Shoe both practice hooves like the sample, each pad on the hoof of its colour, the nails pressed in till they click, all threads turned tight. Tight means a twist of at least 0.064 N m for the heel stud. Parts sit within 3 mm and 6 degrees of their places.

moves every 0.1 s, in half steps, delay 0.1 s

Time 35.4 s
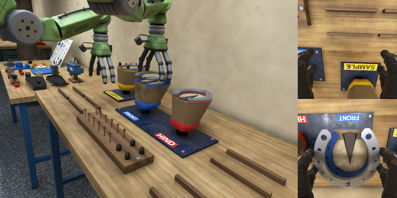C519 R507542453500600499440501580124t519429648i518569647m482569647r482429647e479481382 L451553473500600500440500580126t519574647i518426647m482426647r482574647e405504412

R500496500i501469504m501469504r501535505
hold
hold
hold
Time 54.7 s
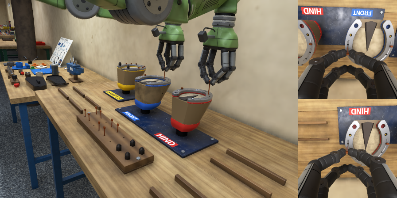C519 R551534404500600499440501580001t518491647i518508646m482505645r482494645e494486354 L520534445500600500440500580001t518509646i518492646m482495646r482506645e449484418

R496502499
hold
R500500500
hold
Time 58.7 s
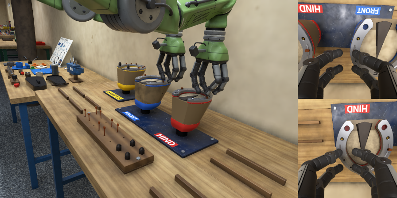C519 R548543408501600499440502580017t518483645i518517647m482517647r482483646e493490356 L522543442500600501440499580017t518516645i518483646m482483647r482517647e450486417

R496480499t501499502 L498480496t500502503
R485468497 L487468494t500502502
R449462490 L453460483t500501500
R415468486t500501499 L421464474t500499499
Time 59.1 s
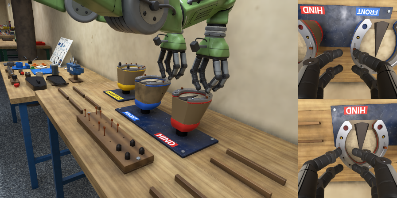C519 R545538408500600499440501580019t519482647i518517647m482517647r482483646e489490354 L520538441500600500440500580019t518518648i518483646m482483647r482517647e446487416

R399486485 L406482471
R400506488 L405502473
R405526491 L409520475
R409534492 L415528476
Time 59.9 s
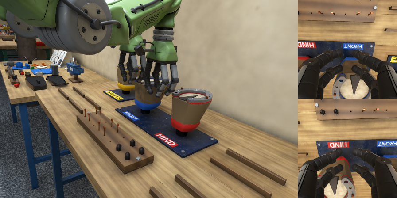C519 R506547403500600499440501580017t519483646i518517647m482517647r482483646e466500339 L483545430501600500440500580018t518517647i518483646m482483647r482517647e412501405

R414552488 L426558477
R420556490 L432564479
R429564491 L443572481
R438568492e481532471 L454576486e467510488
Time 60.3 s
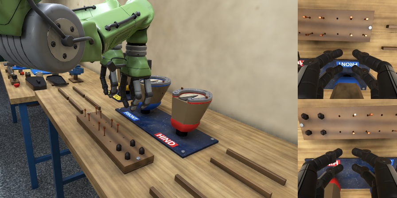C519 R489559401501600499440501580018t519483646i518517647m482517647r482483646e459506330 L469559425500600500440500580018t518517647i518483646m482483647r482517647e397506399

R460558495 L472564491
R482544498 L486546496
R497528498 L497528498
R499518497 L498516499
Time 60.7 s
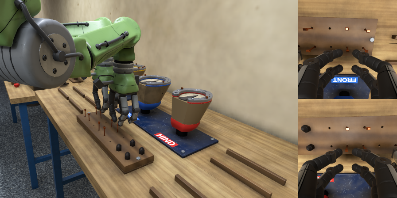C519 R484569400500600499440501580018t519483646i518517647m482517647r482483646e458510328 L465570424500600500440500580018t518517647i518483646m482483647r482517647e393508398

L499508497
R498502499
hold
L498498499
Rt500502500i500497500m500497500r500502500 Lt500497500i500502500m500503500r500497500
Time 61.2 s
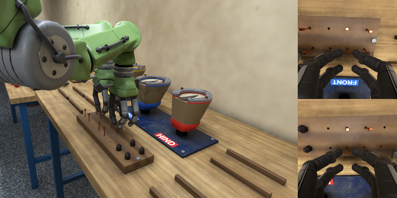C519 R483571400500600500440500580018t519483646i518517647m482517647r482483646e458510328 L465571424500600500440500580018t518517647i518483646m482483647r482517647e393508398

Rt500504500i500495500m500495500r500504500 Lt500495500i500505500m500505500r500495500
R502500497t500504500i500495500m500495500r500504500 L497500498t500495500m500505500
Rt500504500i500494500m500495500r500505500 Lt500495500i500505500m500505500r500495500
Rt500504500i500494500m500495500r500505500 Lt500495500i500505500m500505500r500495500
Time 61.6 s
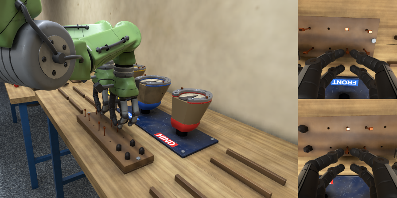C519 R484571400500600500440500580008t519488646i518512647m482512647r482487646e458510328 L465571424500600500440500580008t518511647i518488647m482488647r482512647e392508398

Rt500504500i500494500m500495500r500505500 Lt500495500i500505500m500505500r500495500
Rt500502500i500497500m500495500r500505500 Lt500497500i500502500m500505500r500495500
Rt500499500i500499499m500495500r500505500 Lt500500499i500500499m500505500r500495500
R498498499t500502499i500496498m500498499r500501499 L500498500t500496498i500506497m500504498r500496498
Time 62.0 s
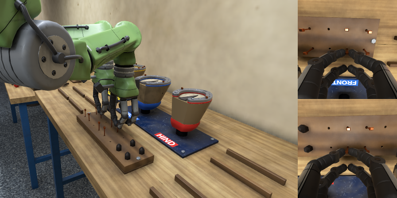C519 R484571400500600500440500580005t519489647i518509648m482507647r482492647e458510328 L465571424500600500440500580004t518509647i518489647m482493647r482507647e392508398

R498494499t500507497i500490495m500493496r500506496 L500494500t500491496i500513495m500510495r500491495
R498486499t500512495i500484493m500487493r500512493 L501486498t500487494i500518492m500515491r500485491
R497474498t500513495i500482492m500485492r500515493 L499474497i500518492m500515492
R498462499t500512495i500482492 L503462499r500486493
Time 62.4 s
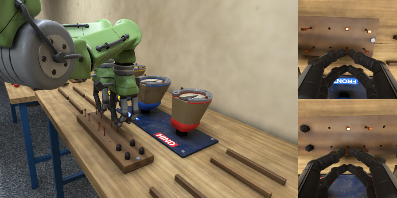C519 R484568400500600500440500580001t519491646i518508647m482505646r482494645e458510327 L465568424500600500440500580001t518507646i518490646m482495646r482506645e393507398

R514442507 L514442512
R535428516 L527426528e542492516
R553426526 L539426543e558492525
R564434531 L548432551
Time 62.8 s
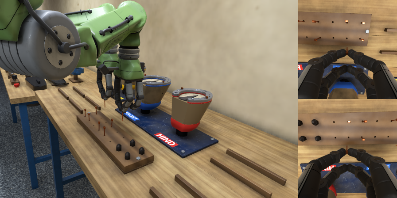C519 R490554403500600500440500580001t519491647i518508647m482505646r482494645e461505333 L470554429501600500440500580001t518507646i518490646m482495646r482506645e400505401

R570438532 L551438556
R570442532 L553442557
R570442532 L552444559
R571444533 L552446559
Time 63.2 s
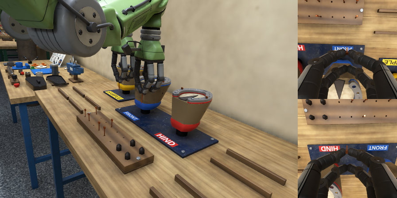C519 R505542410500600500440500580001t519491647i518508647m482505646r482494645e469498345 L482542442500600499440500580001t518507646i518490646m482495646r482506645e415499409

R574448533 L554448560
R578452535 L557452562
R579460536 L559458563
R581466537 L560466565
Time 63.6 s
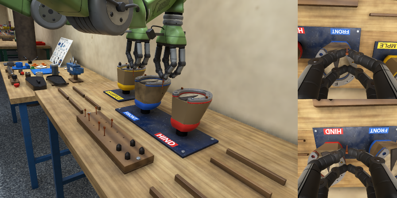C519 R522532418499600499440500580001t519491647i518508647m482505646r482494645e480489357 L494533455500600499440500580001t518507646i518490646m482495646r482506645e430490419

R584476540 L562476568
R583488539 L561488567
R565504529 L548504554
R543518519 L533518534
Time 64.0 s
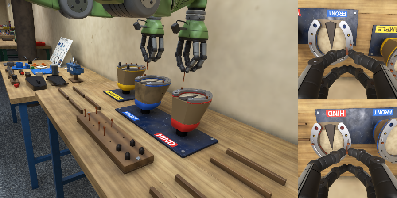C519 R539530426499600499440500580001t519491647i518508647m482505646r482494645e492481367 L506530470499600499440500580001t518507646i518490646m482495646r482506645e443483429

R520522506e513498509 L514522514e515510513
R503518499e505508503 L502518501e505510503
R497508498e502506501 L496510495e502510501
Re503502502 Le502502501
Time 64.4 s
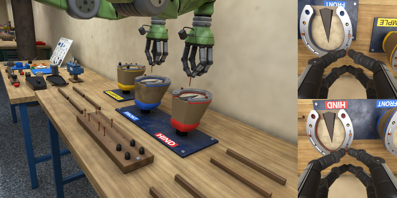C519 R542534428500600499440500580001t519491647i518508647m482505646r482494645e493482368 L509534472500600500440500580001t518507646i518490646m482495646r482506645e444484430

L498500499
R498500499
hold
hold
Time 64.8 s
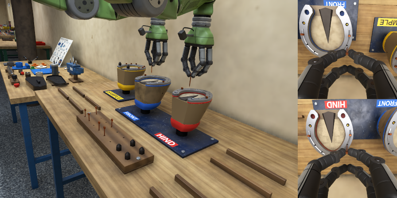C519 R542534428500600500440500580001t519491647i518508647m482505646r482494645e493482368 L509534472500600500440500580001t518507646i518490646m482495646r482506645e444484430

R497502498 L496500495
R497504498 L494504494
R497508498 L494508494
R499512497 L498512496
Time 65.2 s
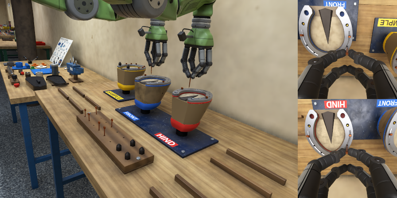C519 R541535428500600500440500580001t519491647i518508647m482505646r482494645e493483368 L508536471500600500440500580001t518507646i518490646m482495646r482506645e444485430

R499518497 L499518497
R499520497 L500520500
R497514498 L498512499
L498502499
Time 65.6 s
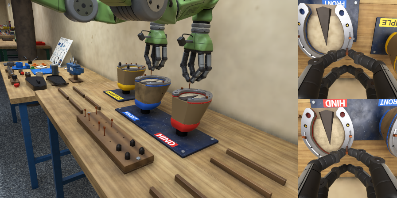C519 R542539428500600499440500580001t519491647i518508647m482505646r482494645e493484368 L508539471500600500440500580001t518507646i518490646m482495646r482506645e444487430

R497498498
hold
hold
hold
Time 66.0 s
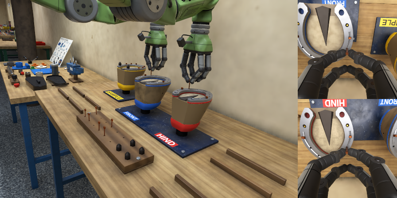C519 R541539428500600500440500580001t519491647i518508647m482505646r482494645e493484368 L508539471500600500440500580001t518507646i518490646m482495646r482506645e443487430

R499508497t500506498i500491497m500493497r500507497 L499508497t500494498i500509497m500507497r500493497
R499518497t500501500i500499500m500499500r500501500 L499518497t500501500i500501500m500501500r500499500
R498520496t500499500i500501500m500501500r500499500 L499520497i500499500m500499500r500501500
R498516496t500498500i500501500m500501500r500498500 L500516500t500501500i500499500m500499500r500501500
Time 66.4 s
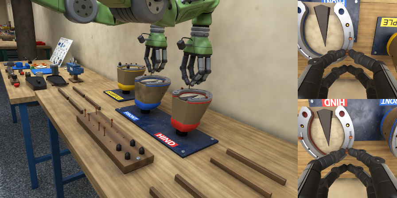C519 R541542428500600500440500580004t519490647i518509648m482506646r482493646e493485367 L508542471500600500440500580004t518509647i518489647m482494646r482507646e443488430

R497512498t500498499i500502499m500502499r500498499 L498512499t500501499i500498499m500498499r500502499
Rt500497499i500502499m500503499r500498499 L497506498t500503499i500497499m500497499r500502499
R498494499t500494499i500507499m500509500r500493500 L498494496t500507500i500493500m500491500r500507500
R496486499t500496500r500493501 L502486494i500494500r500508501
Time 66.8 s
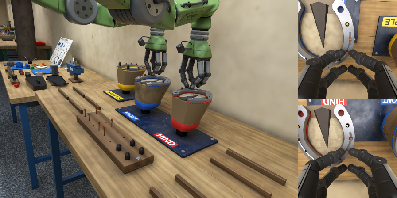C519 R541544428500600500440500580011t519486646i518512647m482510645r482490645e493486367 L508544471500600500440500580011t518513646i518486646m482490645r482510645e443488430

R490484508m500507501r500494501 L507484486i500497500m500493501
R486486514502500501500 L512486479
R487494513 L511494481
R491504506 L508502488500502500500
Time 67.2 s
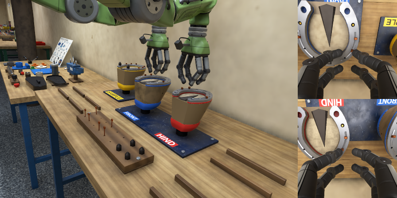C519 R539541430500600500440500580018t519483646i518517647m482516646r482484646e492485369 L511542468500600500440500580018t518517647i518483646m482484646r482516646e445487429

R496514502 L502516494
R498522499 L499524497
R497530498r500499500 L498532496t500501500
R497534498t500499501 L499536494
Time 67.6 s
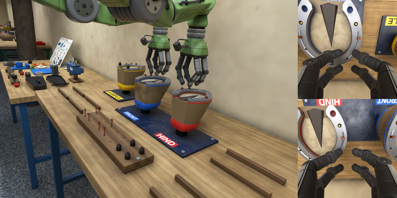C519 R539543431501600500440500580017t519484645i518517647m482516646r482484646e493485369 L511543468500600501440499580017t518516645i518483646m482483646r482516646e446487429

R497516501 L501518496
R497496501 L501498496t500502502
R494480498t500498502 L496482495t501502502
R485468490t500498502 L486470488t500501502
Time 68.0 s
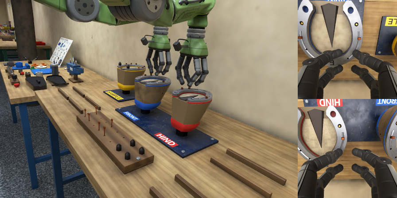C519 R539542431499600499440500580018t519483647i518517647m482516646r482483646e492484369 L512542468499600500441500580019t518518646i518483646m482483646r482516646e445487428

R452462470t500500501 L460462463e467520478
R421468452t500501499 L431468437t500499500
R406486442t500501499 L417486423t500499499
R405506441 L417506423499498502500
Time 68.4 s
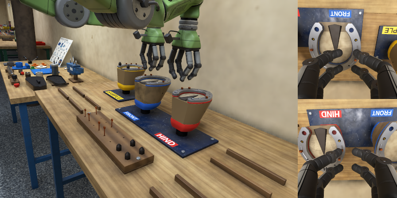C519 R526536423500600501440499580018t518483647i518517647m482516646r482483646e483490360 L500537458501600501440500580019t518517647i518483646m482483646r482516646e434493420

R407522445 L421522428
R409532449 L424532430
R412540448 L424540430
R412542448 L424542430
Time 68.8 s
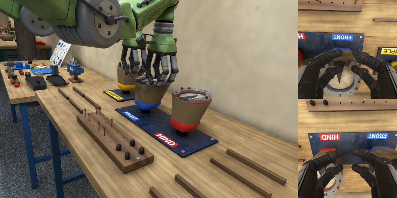C519 R507542412500600501440499580018t518483647i518517647m482516646r482483646e470499346 L484542442500600500440500580019t518517647i518483646m482483646r482516646e416499409

R410546447 L424544430
R412548448 L423548432
R414554449e477516463 L426554434e415528462
R419558453 L431558437
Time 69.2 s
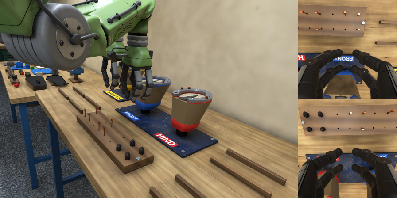C519 R488552401500600500440500580018t518483647i518517647m482516646r482483646e460505332 L468552428500600500440500580019t518517647i518483646m482483646r482516646e398505400

R425566454500500500500 L436566440
R435570461 L444570448500500500500
R458560477 L463560468
R481546489 L483546486
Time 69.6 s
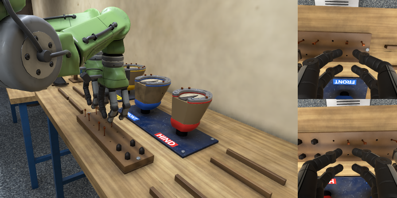C519 R475566393500600500440500580018t518483647i518517647m482516646r482483646e455510320 L457566418500600501440500580019t518517647i518483646m482483646r482516646e383508395

R495530497 L498530496
R501518498 L500518500
L500508500
hold
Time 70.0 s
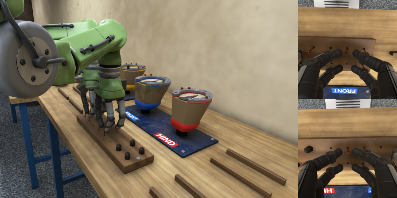C519 R475570393500600500440500580018t518483647i518517647m482516646r482483646e455511319 L457571418500600500440500580019t518517647i518483646m482483646r482516646e383508395

R498500499
hold
Rt500503500i500497500m500498500r500502500 Lt500497500i500502500m500502500r500498500
R499500502t500505500i500495500m500496500r500504500 L499500497t500495500i500504500m500504500r500496500
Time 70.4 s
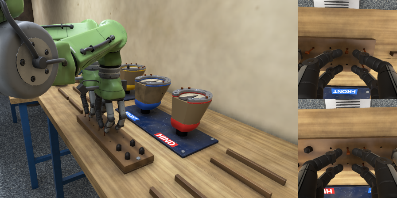C519 R475570393500600500440500580017t518484647i518517647m482516646r482483646e455511319 L456571417500600500440500580018t518517647i518483646m482484646r482516646e383508395

R499502504t500505500m500496500 L501502496i500504500m500505500
Rt500505500i500495500m500496500r500504500 Lt500495500i500504500m500505500r500496500
Rt500505500i500495500m500496500r500504500 L499500497t500495500i500504500m500505500r500496500
R498500499t500505500i500495500m500496500r500504500 Lt500495500i500504500m500505500r500496500
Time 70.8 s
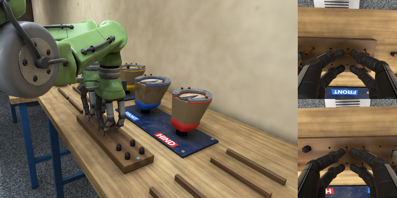C519 R475571394500600500440500580005t518490647i518511647m482512646r482488646e455511320 L456571417500600500440500580007t518510647i518488646m482489647r482511646e383508395

Rt500501500i500499500m500495500r500504500 Lt500495500i500504500m500505500r500496500
Rm500495500r500504500 Lt500500499i500499500m500505500r500496500
Ri500500499m500495500r500504500 L498498499t500501500r500496500
R498494499r500504500 L500494500t500498499i500503499m500501499r500499500
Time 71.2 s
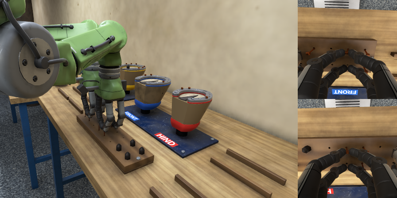C519 R474571394500600500440500580005t518490647i518511647m482507647r482492646e455511320 L456571417500600500440500580006t518509647i518487647m482494647r482508647e383508395

R499486497t500504499i500495499m500497499r500503499 L500486500t500493498i500510497m500507497r500493497
R499474497t500508497i500488496m500491496r500508496 L499474502t500489495i500516494m500513493r500488493
R504462498t500512495i500483493m500485492r500514493 L503462502t500487494i500518492m500516492r500485492
R525444502t500512494i500482491m500484491r500515492 L520444509
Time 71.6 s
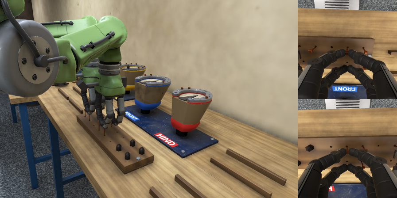C519 R475566394500600500440500580002t518492647i518509647m482505646r482494646e455510320 L457566417500600500440500580001t518507646i518490646m482495646r482506646e383507395

R548430508t500513494r500515492 L538432518
R568430514t500512494 L557430526
R581436516 L568436531t500489495
R585442516r500515493 L573442535499500502500
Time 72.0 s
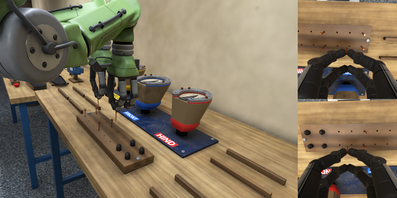C519 R488552396500600500440500580001t518492647i518509646m482505646r482494646e458506327 L467552423500600500440500580001t518507646i518490646m482495646r482506645e396504399

R587446517 L573446535
R587450517 L573448535
R587450517 L573450535
R588452516 L574454533e581474530
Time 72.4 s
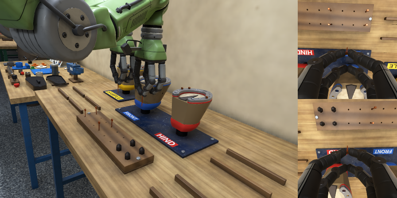C519 R507541400499600500440500580001t518492647i518509646m482505646r482494646e467499338 L483541430499600499440500580001t518507646i518490646m482495646r482506645e414498405

R591456515 L576456534e583474531
R593460516 L579460536
R594462517 L581462537
R596468519 L580468539
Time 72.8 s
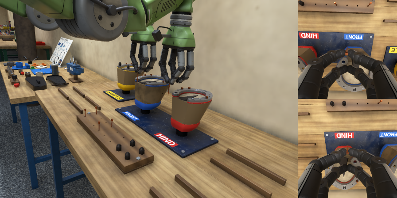C519 R527532404499600500440500580001t518492647i518509646m482505646r482494646e479491348 L500533438499600499440500580001t518507646i518490646m482495646r482506645e431491412

R596474519 L580474539
R596484519 L583484539
R593496516 L581494537
R575508514 L566508530
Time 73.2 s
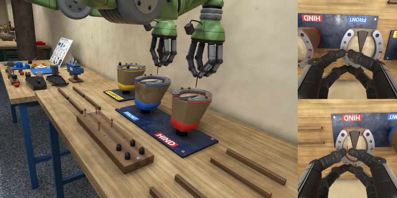C519 R547529408499600499440500580001t518492647i518509646m482505646r482494646e493484357 L518530447499600499440500580001t518507646i518490646m482495646r482506645e448482420

R549518509 L544520520
R521522504 L519522511502500497500
R502518501 L503518502
R496508499
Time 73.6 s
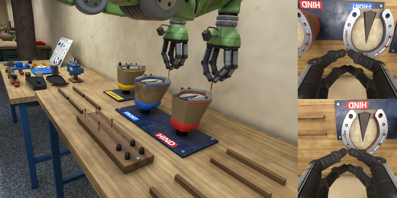C519 R555534410499600499440500580001t518492647i518509646m482505646r482494646e498484359 L525534450499600500440500580001t518507646i518490646m482495646r482506645e453481422

L495504497
hold
hold
hold
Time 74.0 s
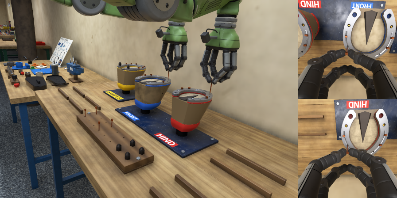C519 R555534410500600500440500580001t518492647i518509646m482505646r482494646e498484359 L525534450500600500440500580001t518507646i518490646m482495646r482506645e453481422

hold
R496500499 L496500499
R496504499 L494502498
R497508501 L494508498
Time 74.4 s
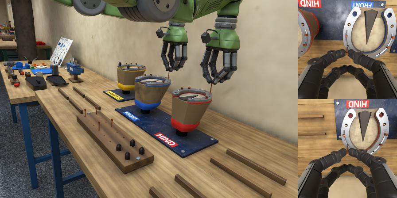C519 R555535410500600500440500580001t518492647i518509646m482505646r482494646e498484359 L524535450500600500440500580001t518507646i518490646m482495646r482506645e453482422

R498510499 L496512499
R498516499 L497518501
R497522498 L497520501
R498514499 L497514501
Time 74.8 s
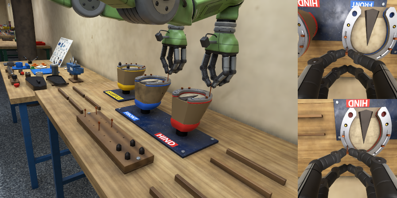C519 R555538410500600500440500580001t518492647i518509646m482505646r482494646e498486359 L524539450500600500440500580001t518507646i518490646m482495646r482506645e453483422

hold
hold
L497498498
hold
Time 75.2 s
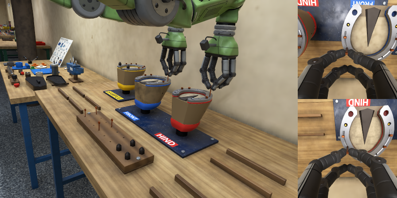C519 R555539410500600500440500580001t518492647i518509646m482505646r482494646e498486359 L524539450500600500440500580001t518507646i518490646m482495646r482506645e453483422

hold
R497510498t500506498i500491497m500492497r500508497 L498510499t500494498i500509497m500508497r500493497
R497518498t500501500i500499500m500499500r500501500 L498518499t501500500i500501500m500501500r500499500
R497520498t500499500i500501500m500501500r500499500 L496522499t500501500i500499500m500499500r500501500
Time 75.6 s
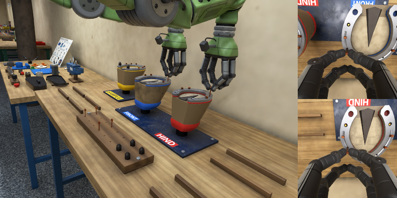C519 R555541410500600500440500580003t518491647i518510647m482505646r482493646e497487358 L524541450500600500440500580003t519508647i518489647m482495646r482507646e453484422

R497516498t500499499i500501499m500501499r500499499 L497516501t500501500i500498500m500498500r500501500
R495512497t500498499i500502499m500502499r500498499 L497512501t500502499i500498499m500498499r500502499
R497506498t500497500i500502500m500502500r500497500 L498504499t500503499i500498499m500498499r500503499
R497494501t500493500i500507500m500509500r500492500 L497494498t500508500i500493500m500491500r500507500
